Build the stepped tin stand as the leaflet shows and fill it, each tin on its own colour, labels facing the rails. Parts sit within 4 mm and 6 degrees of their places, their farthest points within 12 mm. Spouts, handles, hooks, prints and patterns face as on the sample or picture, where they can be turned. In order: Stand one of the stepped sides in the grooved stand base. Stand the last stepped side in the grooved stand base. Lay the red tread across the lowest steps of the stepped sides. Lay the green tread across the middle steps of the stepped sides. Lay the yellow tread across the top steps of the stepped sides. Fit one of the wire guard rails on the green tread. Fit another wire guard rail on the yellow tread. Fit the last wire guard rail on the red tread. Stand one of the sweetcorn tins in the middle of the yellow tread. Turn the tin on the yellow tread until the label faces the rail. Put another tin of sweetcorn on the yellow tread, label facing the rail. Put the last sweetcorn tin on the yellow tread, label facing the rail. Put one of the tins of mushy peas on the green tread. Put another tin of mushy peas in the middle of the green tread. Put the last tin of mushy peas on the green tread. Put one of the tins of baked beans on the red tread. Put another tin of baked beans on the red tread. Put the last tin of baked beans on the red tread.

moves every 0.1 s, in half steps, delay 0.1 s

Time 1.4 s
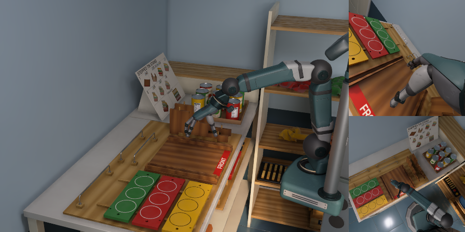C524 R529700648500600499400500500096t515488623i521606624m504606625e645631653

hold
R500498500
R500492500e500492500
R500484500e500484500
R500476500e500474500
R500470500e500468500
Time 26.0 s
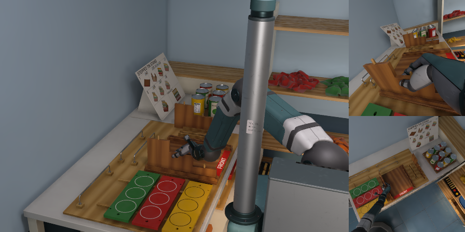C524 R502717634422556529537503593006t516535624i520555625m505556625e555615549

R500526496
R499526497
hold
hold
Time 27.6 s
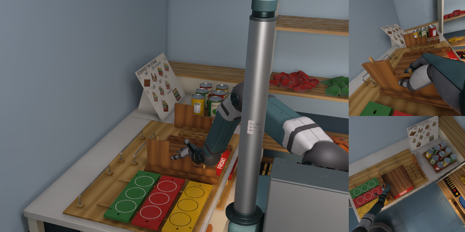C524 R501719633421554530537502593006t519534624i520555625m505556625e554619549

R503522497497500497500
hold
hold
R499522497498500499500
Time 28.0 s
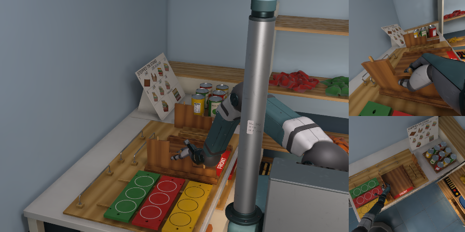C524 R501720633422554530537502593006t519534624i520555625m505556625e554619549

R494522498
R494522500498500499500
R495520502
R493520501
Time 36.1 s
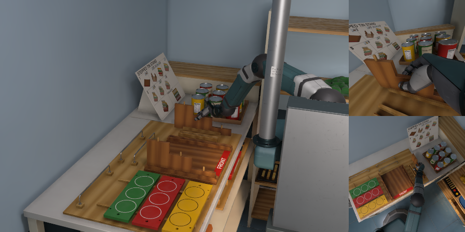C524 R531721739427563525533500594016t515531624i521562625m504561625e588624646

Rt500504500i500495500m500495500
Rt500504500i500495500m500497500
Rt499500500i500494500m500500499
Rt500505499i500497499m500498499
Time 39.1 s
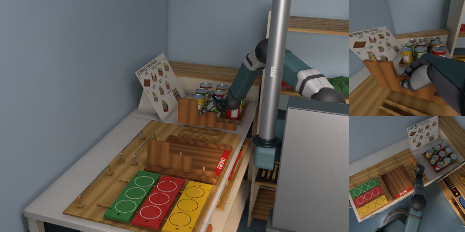C524 R534710728427564525533500594007t515534624i521556625m504556625e588608639

B450500500
B444500500
B444500500
B451500500
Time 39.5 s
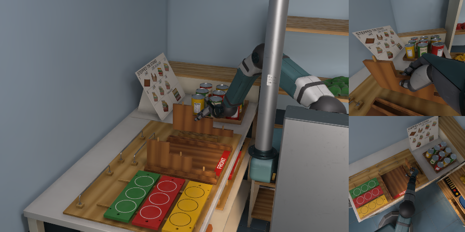C524 R527710706427564525533500594007t515534624i521556625m504556625e581608618

B462500500
B476500499
hold
hold
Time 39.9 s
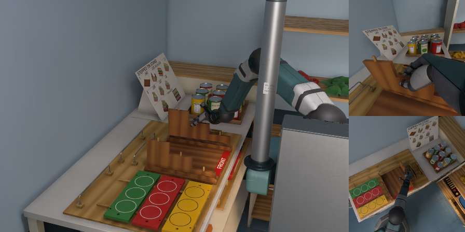C524 R523709695428564526533500594007t515534624i521556625m504556625e577608607

hold
hold
hold
hold
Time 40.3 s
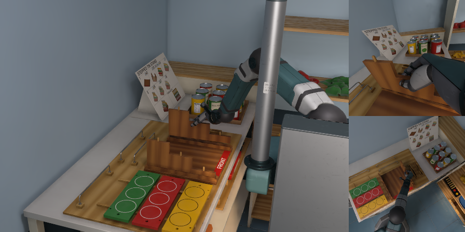C524 R523710696428564526533500594007t515534624i521556625m504556625e577608608

hold
hold
hold
R505508509499502502500
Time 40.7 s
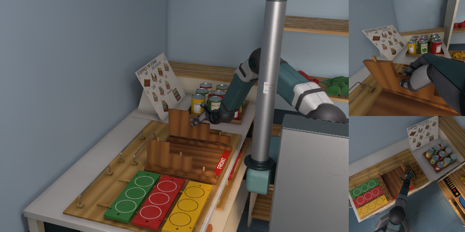C524 R523710696428564525533500594007t515534624i521556625m504556625e577608608

R508520516
R506522516499502502500
R503516508
R502508501
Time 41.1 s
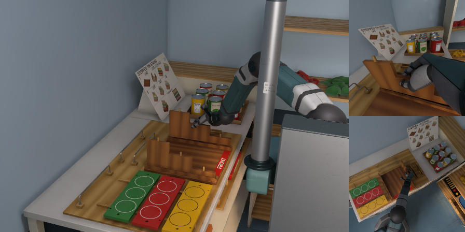C524 R524714699427564526535501594007t515534624i521556625m504556625e578612609

hold
hold
R500498500500500500500
Rt503520493i499487495m501491496
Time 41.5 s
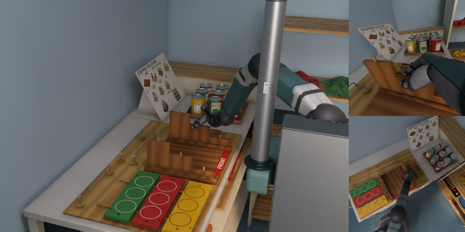C524 R525714699427563526535500594007t515534624i521556625m504556625e578613609

R501500498502500501500t504529488i499481492m501488494
Rt504530487i499481491
R501504498502500501500i497481491
R500506500
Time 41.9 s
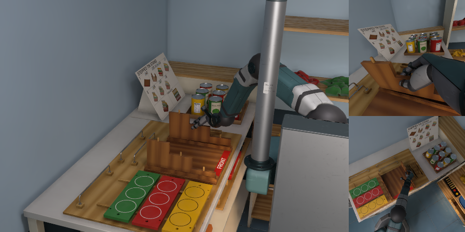C524 R525715698427563527535500594006t515534624i523554625m504556625e577613610

R498510499
R496512500
R496518500
R496520500
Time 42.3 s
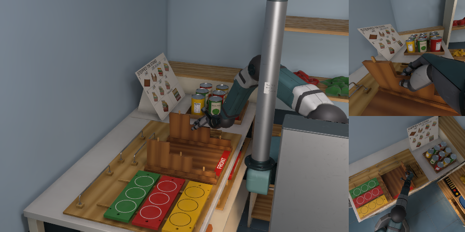C524 R524717699427563527535499594006t516534624i524554625m504555625e577615610

R498522499t504531486
R499526497
hold
hold
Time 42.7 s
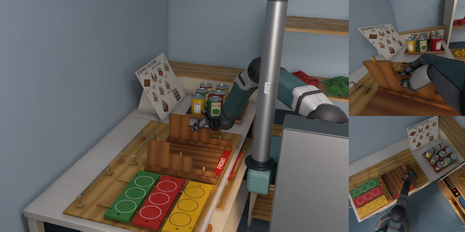C524 R524718699427562528535499594006t517535624i524555625m505556625e577617610

hold
R496522498498500499500
R494522498
R493522501498500499500
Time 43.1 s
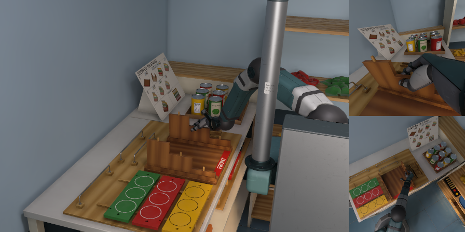C524 R524718699426561528535498594006t517535624i524555625m505556625e577617610

R494522504
R495522502t501530486m500490495
R493522497498498499500
R492522492
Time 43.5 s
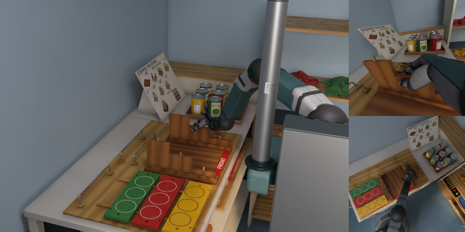C524 R524718699426561528535498594006t518535624i524555625m504556625e577618610

R492522492
R494524498
R497524501
R500526500497500497500
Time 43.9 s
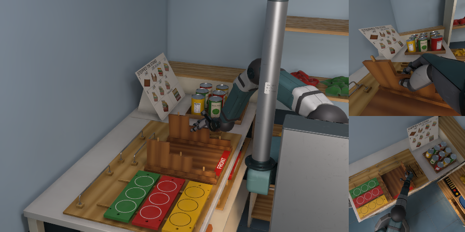C524 R524718698426561529534498594006t518535624i524556625m504557625e577618610

R503526499
hold
R502524496
hold
hold
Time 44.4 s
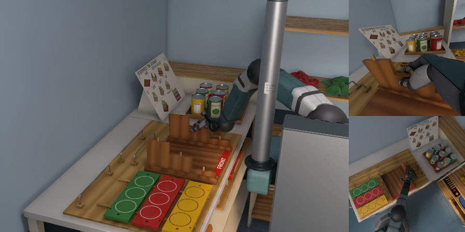C524 R524719698426561529534497594006t519536624i524556625m504557625e577618610

R497522497498500499500
R494522498
R494522500498498499500
R495522502
R493522501
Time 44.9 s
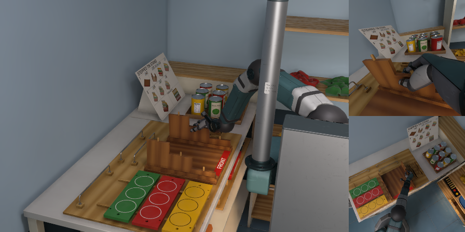C524 R524719698426560529534497594006t519536624i524556625m504556625e577619610

R493522497
R492522494
R492522492
R493524495
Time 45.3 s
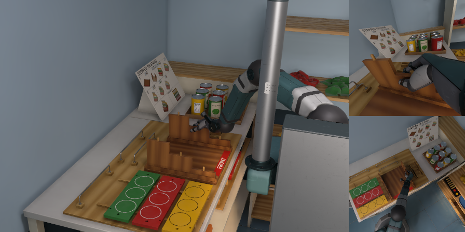C524 R524719698425560529534497594006t518536624i524556625m504557625e576619610

R497526501
R500526500
R503526497
R503526497496500498500
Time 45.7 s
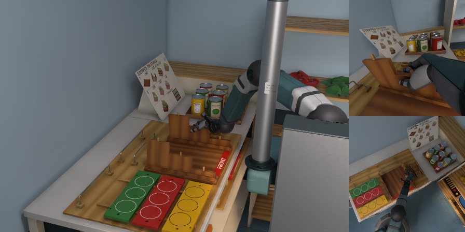C524 R524720698426560529534496594006t519536624i524556626m504557625e576620610

hold
hold
hold
R497522497498500499500
R494522498
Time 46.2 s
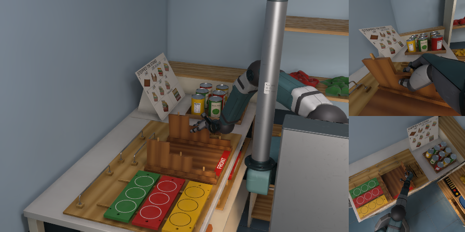C524 R524720698425560530534496594006t519536624i524556626m504557625e576620611

R494522500498498499500
R493522501
hold
R493522497
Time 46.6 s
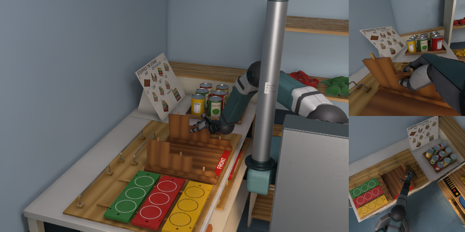C524 R523720699425559530534496594006t519536624i524556626m504557625e576621611

R492522494
R492522492
R494518498
R497518501498500499500
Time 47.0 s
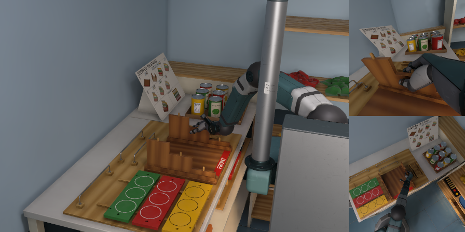C524 R523721698425559530534496594006t518536624i524556626m504557625e576621611

R500520500
R503520499
hold
R502520496
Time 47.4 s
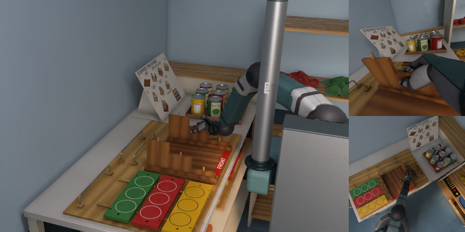C524 R523721698425558530534495594006t519536624i524556626m504557625e576621611

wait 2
R500520500497500497500
R501520503
R503520503
R503520503
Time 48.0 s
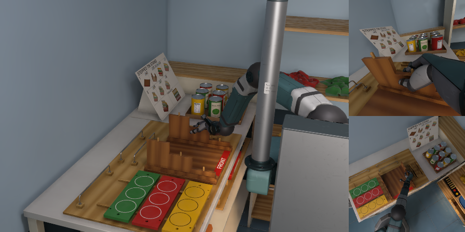C524 R524721698425559530534495594006t519536624i524556626m504557625e576622611

hold
R502518501
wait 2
R502516501t500515495i497490496m501494498
R501512498t500501500i500499500m500499500
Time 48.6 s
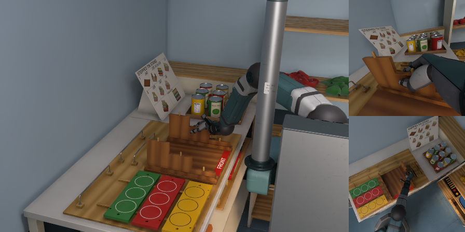C524 R524721699425559530534495594006t519536624i524556626m504556625e577622611

R501508498t500498500i501502500m500502500
R500502500500500500500t499496500i501504500m499504500
R501494498502500501500t498490499i501512499m500509499
R501488498t497486500i499515499m500513500
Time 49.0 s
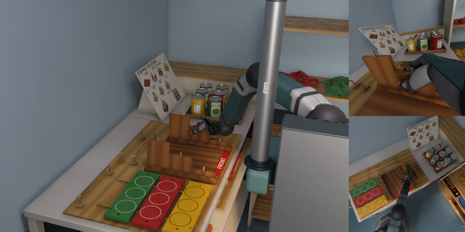C524 R524722699425559530534495594017t519530624i525562626m504561625e576622611

R500474500t497492500i498510500
R501458498i497504500
R508440492499500497500t498500500
R518430484496500494500i498499500
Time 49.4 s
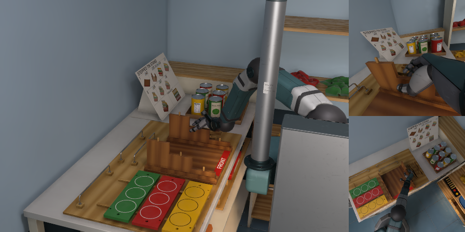C524 R524713698426560530534495594035t516522624i522572625m504572625e577614610

R537436463490498487500
R552456448486498481500
R542494457489498485500
R523530477492498492500
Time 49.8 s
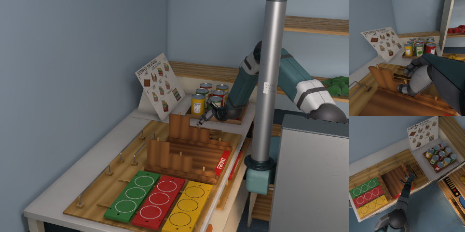C524 R533705690432569525533498594035t515522624i521571625m504572625e581598605

R508542492495500496500
R502532496
R500524496500500500500
R500522496
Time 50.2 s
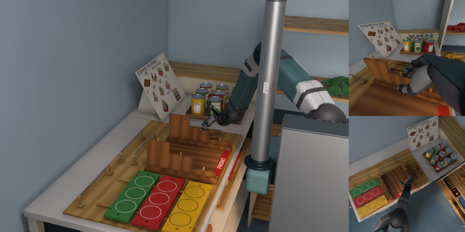C524 R534711688432570524533499594035t515522624i521571625m504571625e581601607

R499522497
hold
R500518496m499502502
Rm498503503
hold
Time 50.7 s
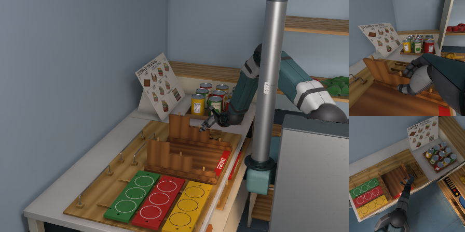C524 R534711688432569525533498594034t515522624i521571625m506570624e581602607

R499518497m498504503
R500518500m497504503
Rm497505503
Rm497505503
Rm497506503
Rm496506504
R499516497
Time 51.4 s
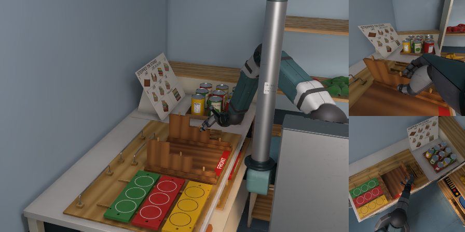C524 R534711689432569525533498594034t515522624i521571625m505570625e581602607

R499502497m496507503
R499486497
R499472497
R498464499m500502500
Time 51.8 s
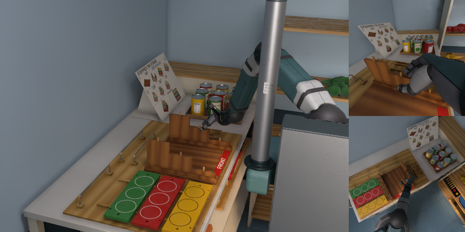C524 R535708689433570524533499594037t515522624i521571625m501576627e582599606

R498474499m502497498
Rm503496498
hold
hold
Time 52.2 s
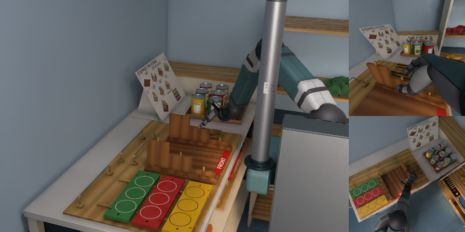C524 R534705689433570524533500594035t515522624i521571625m504573626e582596605

R490496476500492494500t500493501i500507500m500506500
R479492452502484486500t500482501i500519500m500518500
R470486431504476480500t500472500i500529500m500527500
R464486420505472478500t500475498i500526498m500524500
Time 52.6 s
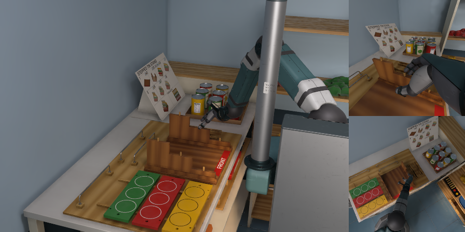C524 R531704680437576518523496597070t515505625i521591626m504590626e580592601

R462486415504470476500t500483498i500515498m500517499
R460486414504468476500
R458484413505468478500
R458486413505468478500m500501500
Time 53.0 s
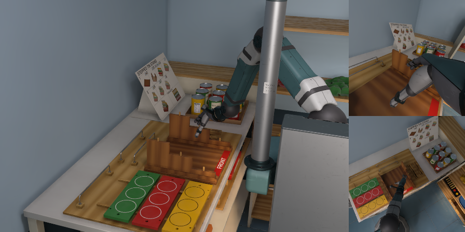C524 R523701662448585508500490600096t515488623i521606624m504606625e576584593

R458486413505468478500
R458486413504466480500
R459486411504466480500
R459486411506466481500
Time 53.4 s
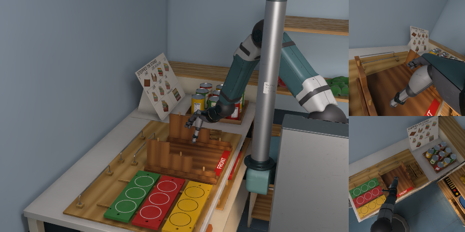C524 R516698644461592501475489596096t515488623i521606624m504607625e573577585

R458486413505466483500
R458486413505466483500
R459486411505466483500
R459486411507464483500
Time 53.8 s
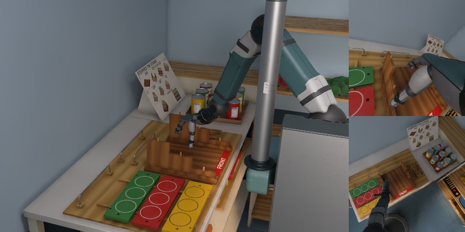C524 R508696626473596497450489586096t515488623i521606624m504607625e571572576

R461488412506464485500
R459488411506464485500
R460486410506466485500
R461488410505466487500
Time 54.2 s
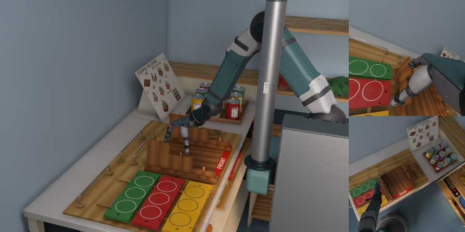C524 R501693609486599496429492570096t515488623i521606624m504607625e568568567

R461492410505464487500
R461500410506464485500
R461516412507464488500
R462536415506466490500
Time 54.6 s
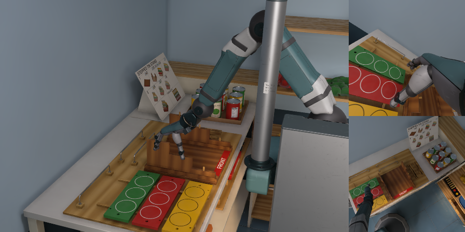C524 R493693591496600499413497549096t515488623i521606624m504607625e565568559

R469566429506472492500
R477590447505478493500
R487608469502488496500
R495608487
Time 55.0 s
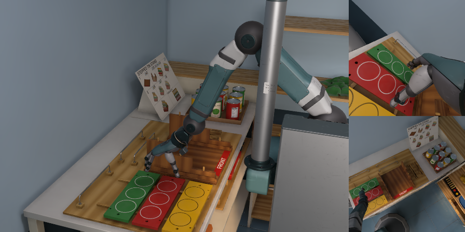C524 R488711580502600502406501534096t515488623i521606624m504607625e552579559

R500594496
R502572496
R503540499
hold
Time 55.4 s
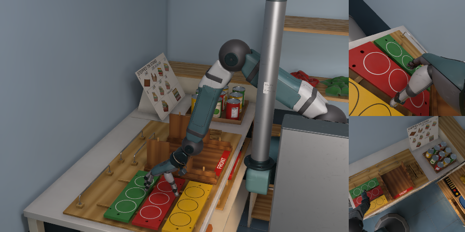C524 R488726579501600502406501534096t515488623i521606624m504607625e544591561

hold
hold
hold
R498516499502498501500
R497530501504496502500
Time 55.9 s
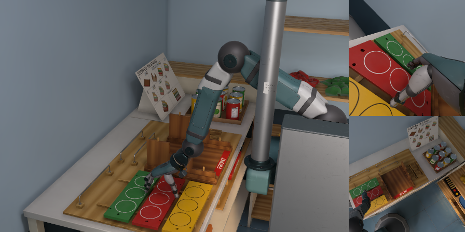C524 R488726580501600502406500534096t515488623i521606624m504607625e544592562

R497532501
R497526501
R500522500
R503520499
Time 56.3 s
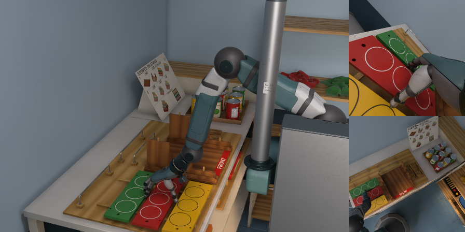C524 R488732580500600503405499532096t515487623i521606624m504605625e542596563

hold
hold
hold
R504520500t501511502i500495501m500495500
hold
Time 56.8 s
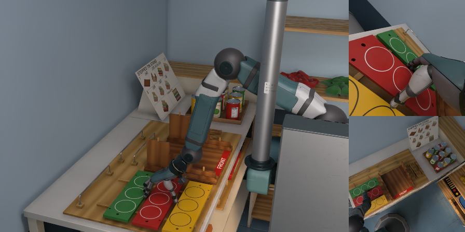C524 R487732580501600503405500532096t514487623i521606624m504605625e542596563

Ri500494502m500495500
Rt501512502i500489502m500495500
Rm501500500
Rm500501500
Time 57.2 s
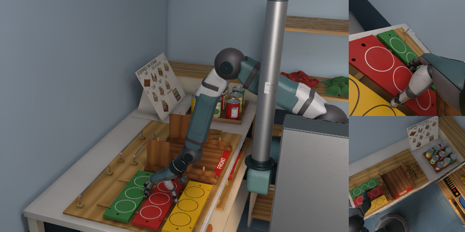C524 R488732580501600503405500532096t514489623i521607623m504600625e542596562

Ri500489502
Ri500498501
hold
Rt501508502i500495501m500498500
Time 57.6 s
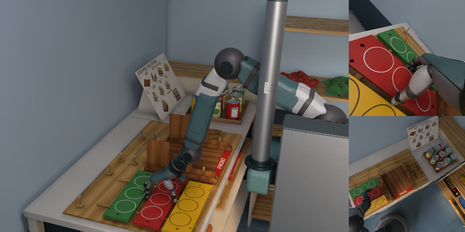C524 R488732580503600502405502532094t515491623i521599625m504601625e542596562

Rt500510502i500493501m500497500
hold
hold
R505518498i500496500
